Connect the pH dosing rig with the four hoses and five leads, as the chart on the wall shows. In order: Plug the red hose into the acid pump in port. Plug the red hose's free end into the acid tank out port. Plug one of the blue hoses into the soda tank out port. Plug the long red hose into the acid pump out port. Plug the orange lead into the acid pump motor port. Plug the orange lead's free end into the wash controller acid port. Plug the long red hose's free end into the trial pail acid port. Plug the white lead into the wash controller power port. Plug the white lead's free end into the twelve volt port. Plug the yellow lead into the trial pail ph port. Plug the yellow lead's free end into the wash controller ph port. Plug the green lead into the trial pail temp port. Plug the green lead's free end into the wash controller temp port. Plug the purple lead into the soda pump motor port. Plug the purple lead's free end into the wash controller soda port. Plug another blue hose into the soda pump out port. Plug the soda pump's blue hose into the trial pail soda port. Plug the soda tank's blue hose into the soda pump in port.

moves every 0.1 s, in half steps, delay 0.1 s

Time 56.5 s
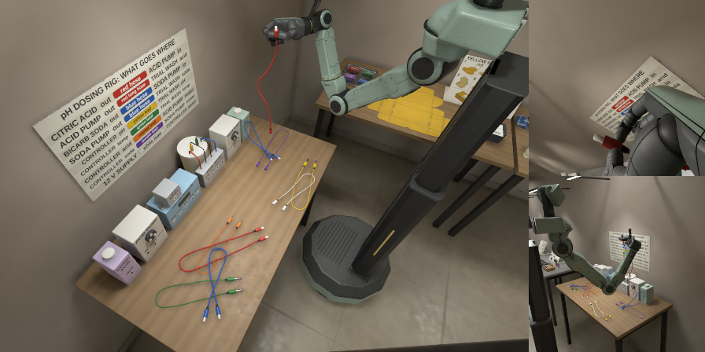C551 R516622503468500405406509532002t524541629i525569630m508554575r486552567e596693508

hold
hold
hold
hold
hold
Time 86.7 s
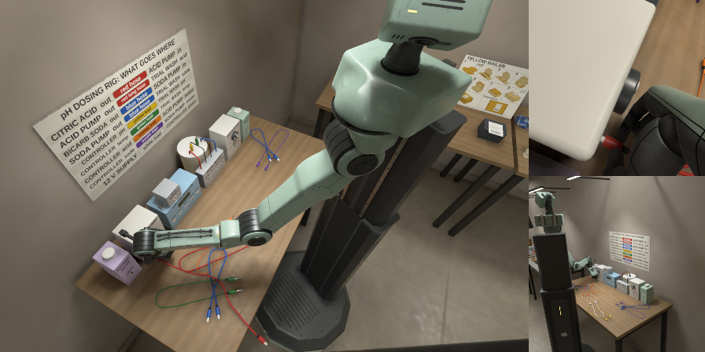C551 R403770360460588476545542579001t523540629i524569630m508553577r486551568e501701357

R492500504502502505500t503521489i504481488m500501500
R488498504505504510500i504481488r500500499
R485496505507504511500i504480488m500500499
R483496506507506511500m500500499r500501499
R481494506506506513500
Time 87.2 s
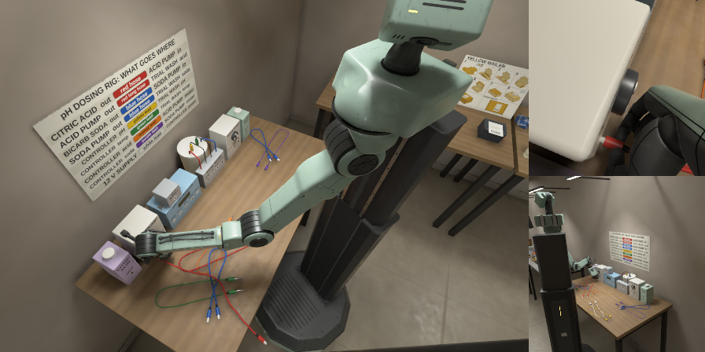C551 R402771360454587480545542579000t522542628i525569630m508554576r486551568e502701357

R478492507507504511500
R473490509504502508500
R469490510
R468490512
R469488510
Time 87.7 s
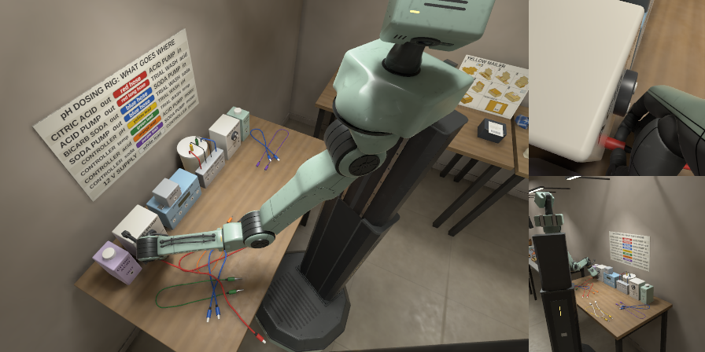C551 R400771361449585484545542579000t519543628i525569630m508554576r486552567e503701356

R471488510
R471488508
hold
hold
R492498499t503510495i502489494
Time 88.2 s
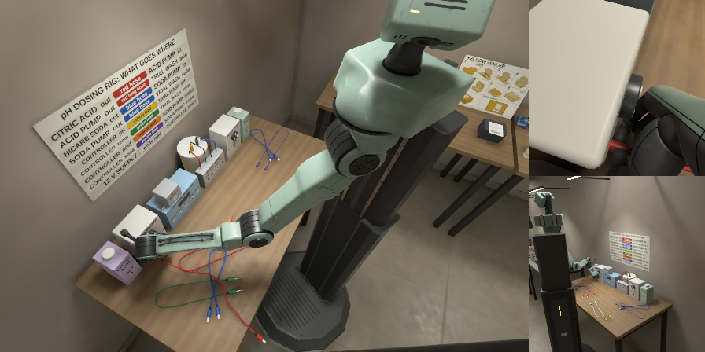C551 R399770362449584485545542579000t519543627i525569631m508554576r486552567e501701356

R504502495t501500500i500499500
R504504495t500499500i500501500
hold
R502504494t499500500i500501500
Rt500499500i500501500
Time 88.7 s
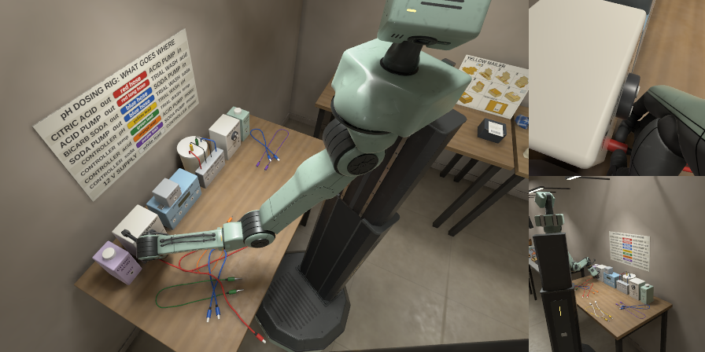C551 R399770362448584484545543579002t519541628i525571631m508554576r486552567e503702356

R501502496t499495501i499505500m500500501r500500501
Rt502491500i499508499m500499506r500498505
R500500500t503493501i499508499m500498509r500499506
R501500503t503498501i499503500m500498509r500499506
Rm500500507r500499506
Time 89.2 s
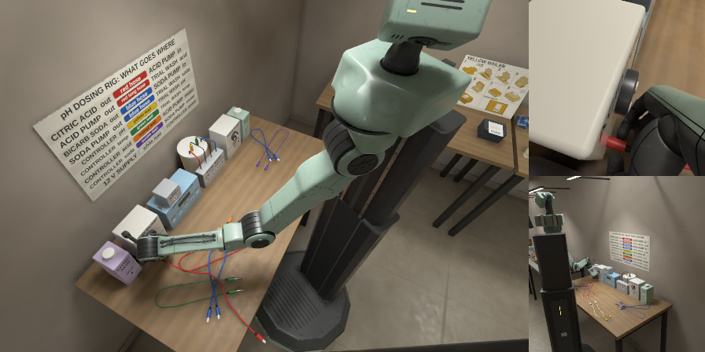C551 R400770361448584484544542579013t521533629i523580630m508552585r486551573e503702356

Rt501501500i500498500r500498505
Rm500501503r500498504
hold
Rm500500501
R500498500r500500501
R509490499
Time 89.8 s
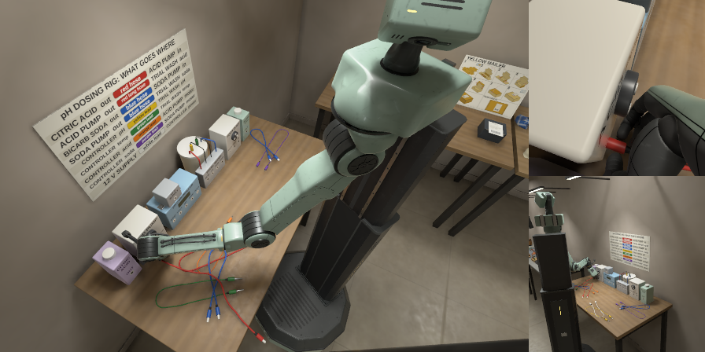C551 R400770361448584484544542579012t522534629i523578630m508553589r487548579e503702356

R522478499
R539468498
R552462492
R551468489
R542476490501496498500
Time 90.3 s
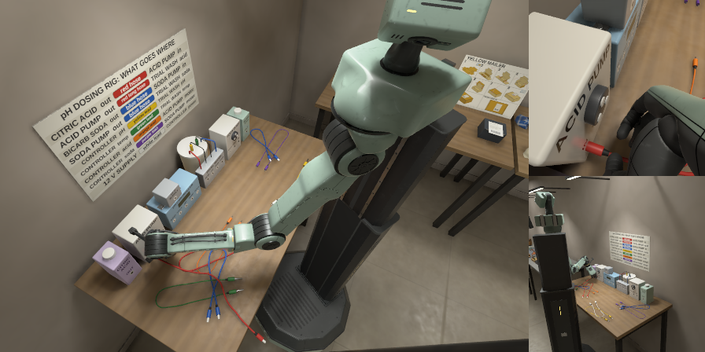C551 R409763361448584484544543579012t522534629i523578630m508553589r487548580e512706357

R537486486501484498500
R537492480500470496500
R552494470501450492500
R566492461502434490500
R572494454502424490500
